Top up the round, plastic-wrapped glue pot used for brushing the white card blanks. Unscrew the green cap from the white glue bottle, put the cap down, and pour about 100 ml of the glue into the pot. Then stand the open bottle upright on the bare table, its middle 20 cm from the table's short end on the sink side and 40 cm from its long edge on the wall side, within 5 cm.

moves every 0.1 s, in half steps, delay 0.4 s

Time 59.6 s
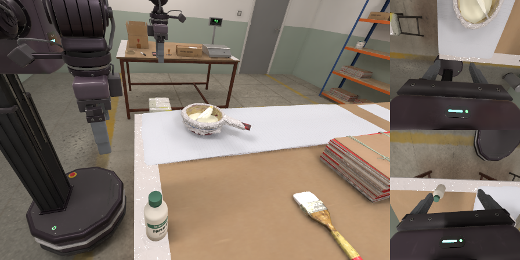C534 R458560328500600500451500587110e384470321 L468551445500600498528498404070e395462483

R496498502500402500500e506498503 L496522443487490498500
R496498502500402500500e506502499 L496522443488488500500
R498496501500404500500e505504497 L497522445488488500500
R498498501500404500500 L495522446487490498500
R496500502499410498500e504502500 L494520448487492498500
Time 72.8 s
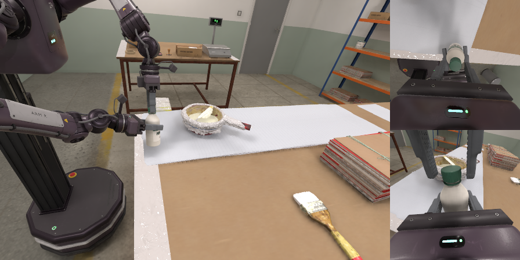C534 R473603404583530547554476419055e403538312 L466587404505597475535475410048e414490476

L498498501500500500493
L496498502
L496498502500500500493
hold
L497498504500500500493
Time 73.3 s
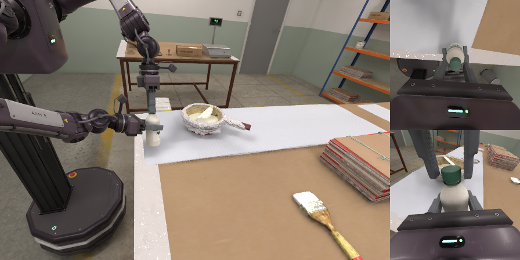C534 R473603404583530547554476419055e403538312 L466587404505597475536474410034e413490476

hold
L496498502500500500493
L496498502499486503500
L496498502499462510500
L499498503495432516500
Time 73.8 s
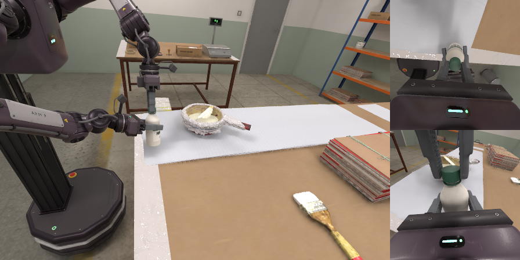C534 R473603404583530547554476419055e403538312 L466587404505597475536475410028e413490476

L500498504494408522500
R497496499500506500492 L498498505496398525500
R497498499 L498498505497394527500
L498500505497396527500
L497500504496398525500
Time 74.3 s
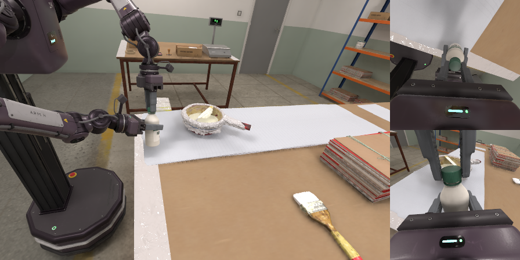C534 R473603405582530548555476420053e403537312 L466587404504596474574479436028e415494479

L497498504497398524500
R497498499501502502500 L496498505497398524500
L496500505496398525500
L496500505496400525500
L497498504497400527500
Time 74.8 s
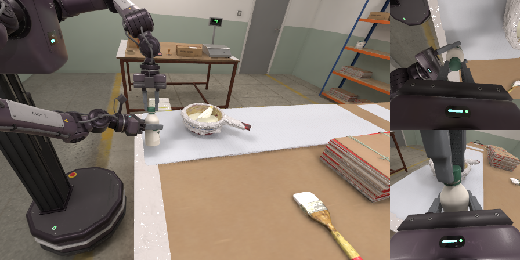C534 R473603405583529547554475419053e403538313 L466586404504596474596503528028e418503481

L496498502497398527500
R499498498 L495498503497398524500e501512497
L495498503497398524500e499494494
L495498503497400527500e499494489
L495498503496400525500e499496489
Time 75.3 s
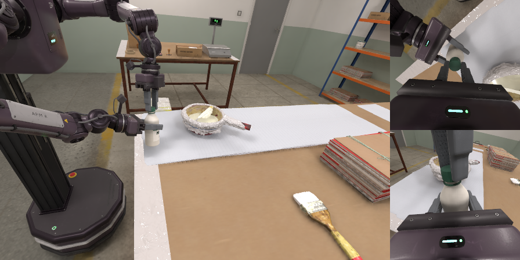C534 R473603405584529547554476419053e403538313 L466586404504596474527524593028e419512482

L494498501497400524500e500500496
L494498501497400527500e500502491
L496498500497400527500e500500491
L496498500496400525500e499498489
L496496500496398525500e500500496
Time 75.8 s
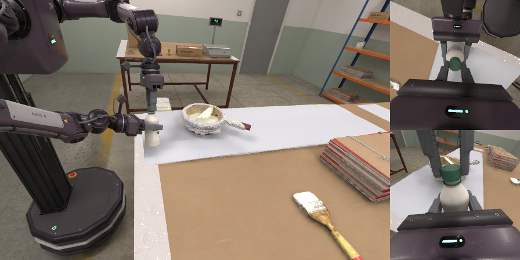C534 R473602404584529547554476419053e403538313 L466586405505596474433523571028e419511483

L496496502496398525500e500496496
L496498502496400525500e500502491
L496498502496400525500e500506491
L498496501496398525500e499496494
L498496501496398525500e499494494
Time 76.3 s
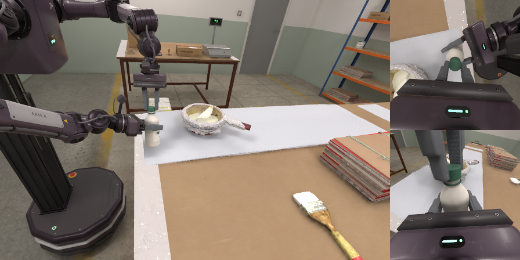C534 R473602404584529547553476419053e403538313 L466586405505596474402500482028e419511483

L496492502495422521500e499492494
L496486505496464509500
L498478508
L500470509499500498500
L507466505499498494500
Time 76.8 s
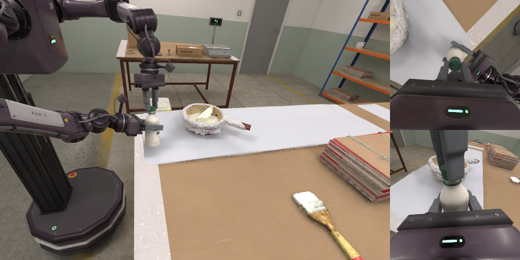C534 R473603404583530546553476419053e403538312 L466585405505597475456479413028e419510482

L514466501496498489500
L512474500495498491500
L505486502
L498496501499500498500
hold
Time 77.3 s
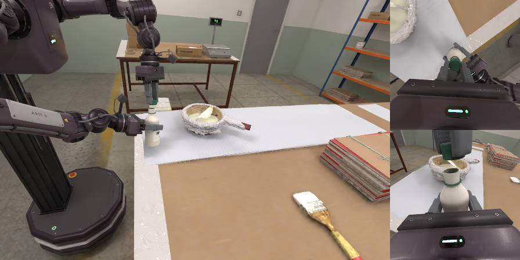C534 R473603404583530546553476419053e403538313 L468578406510596473459479411028e419507485

L496498502
hold
hold
L491502516499504498500
L485508536501510497500
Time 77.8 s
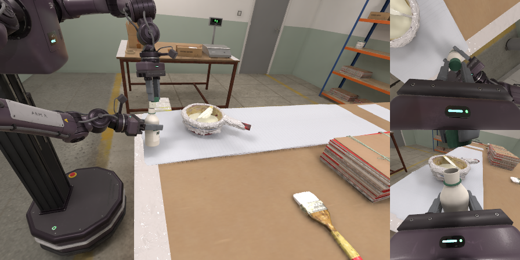C534 R473603404583530546553476419053e403538313 L469576405512595472459479411028e419506486

L478520560504518495500
L472532577507522496500e493502566
R506490503497500499500 L470550578511524499500e494510551
R521480505492502498500 L473566572517524502500e497514524
R543466508487506498500 L476578568521524505500
R561452512482510496500 L479582566522524506500
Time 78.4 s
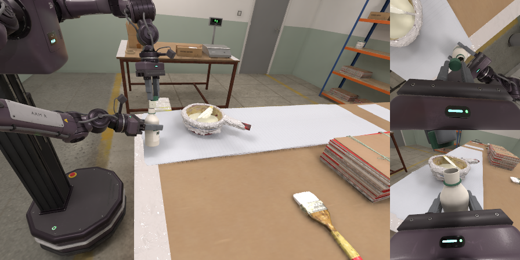C534 R473603404583530546553476419053e403538312 L466580415512595472450482415028e418507499

R570442516477512496500 L479582566522522506500
R576438518475512496500 L478582564521522505500
R579444518475512496500 L482578554517518502500
R581456519475514496500 L486576540514512501500
R588470518474514494500 L490566524510508501500e504526477
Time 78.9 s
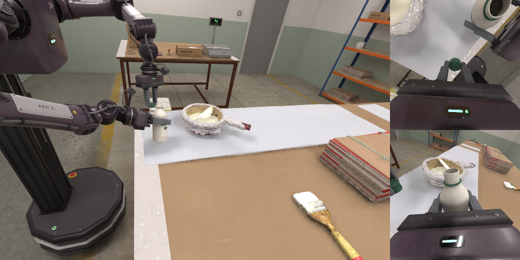C534 R485594406587533538548466419053e407537314 L460600434503599487432493427028e418512503

R592484518471514493500 L495554507
R593492520469516494500 L498536501
R592496522469516494500 L498518501499500498515
R589496521472514495500 L496506502
R584496520472514495500e555500584
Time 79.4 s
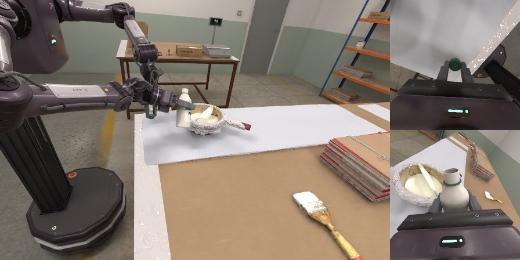C534 R509583411592535517536444426053e420543326 L457621445500600500423500436028e418520499

R563496515477510496500e547484568
R542496509486506496500
R520498503492504498500
hold
L496490502
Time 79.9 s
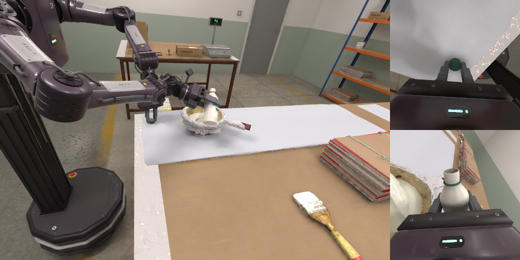C534 R535583417594532494523423440053e436544347 L457626445500600500423500436030e418522499

L496478502
L495462503
L491446505
R496496502 L482436508
L474434510e494460522
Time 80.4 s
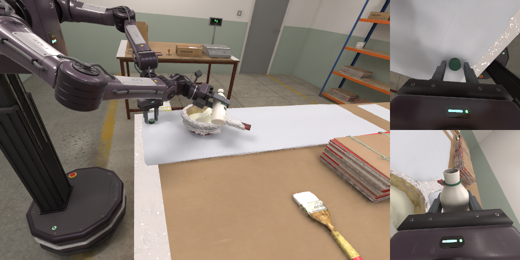C534 R540583417595531490520420443053e437544350 L456624445500600500423500436043e418521500

L474446510e494458517
L479462507e495464507
L487482505e496476502
hold
L498498501
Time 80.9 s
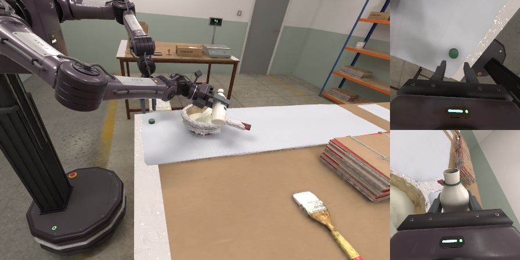C534 R540583417595531491520420443053e437544350 L453609447500600500423501436043e417510506

hold
hold
hold
hold
hold
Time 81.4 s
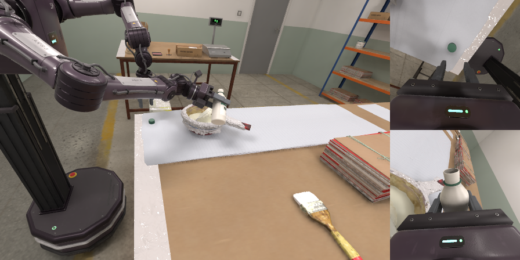C534 R540583417595531491520420443053e437544350 L451605447500600500423500436043e416507506

hold
R493498499494498501500
R490502499485498502500e508486507
R486504496475500500500e513476511
R485506494469500501500e514472513
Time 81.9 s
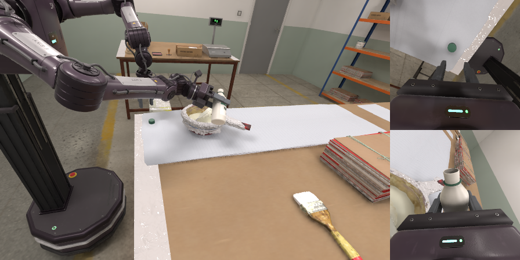C534 R540583417595531491520420443053e437544350 L451605447500600500423500436043e416507506

R486506496465498503500e517472518
R492502498464498501500e517476523
R494502497464500501500e515482528
R496500497464502501500
R497498499467500502500e515480531
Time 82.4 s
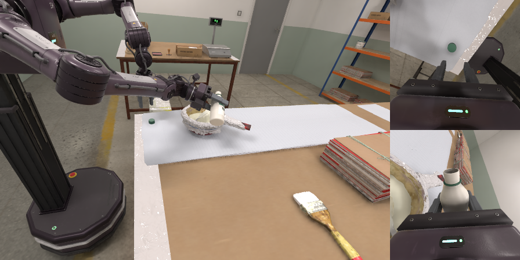C534 R537585416594530485522411461053e440537351 L451605447500600500423500436043e416507506

R496500500469500501500
R497496499476500502500
R496496502485500502500e506496519
R496496502491500500500
R496496502
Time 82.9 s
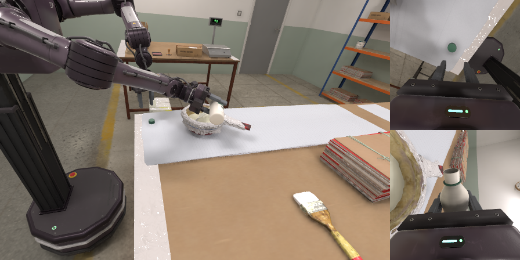C534 R537586415594525477523403492053e444531358 L451605447500600500423500436043e416507506

R498496501496502500500
hold
R496496502497500499500
R496496500496500500500
R496494502496500500500
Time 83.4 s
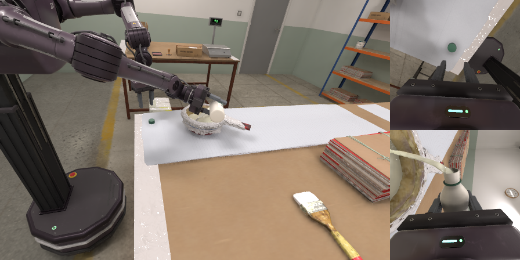C534 R537586415594523474524403503053e445530360 L451605447500600500423500436043e416507506

R496496502496500500500
R496496502
R496496502497500499500
R498496501496500500500
R498496501496500500500
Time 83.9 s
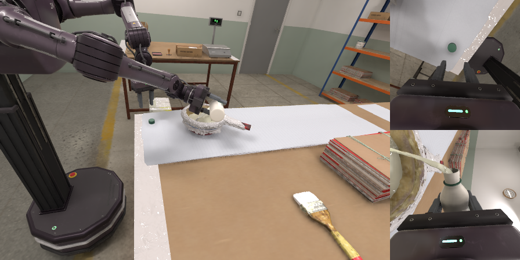C534 R537585415594522473525403507053e445530361 L451605447500600500423500436043e416507506

R496494502497500499500e503494514
R496494502497500499500
R496496502496500500500
hold
R496496502496500500500
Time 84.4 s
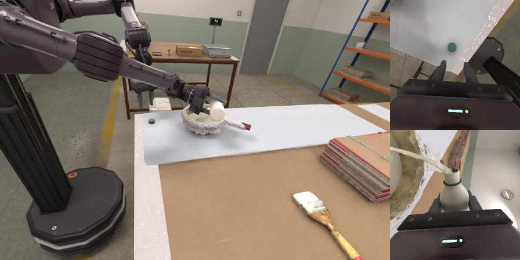C534 R537585415594521472525404510053e445529362 L451605447500600500423500436043e416507506

R496496502496500500500
R496496502496500500500
hold
R498496501496500500500
hold
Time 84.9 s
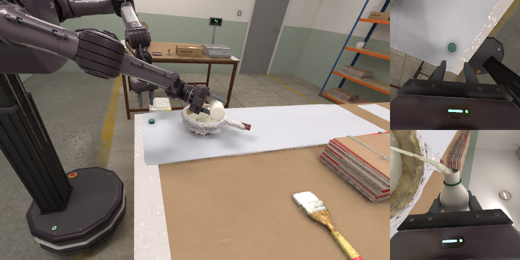C534 R537585416594520471525404514053e446529363 L451605447500600500423500436043e416507506

R496496502497500499500
R496496502496500500500
R496494502496500500500
R496494502496500500500
R496496502496500500500
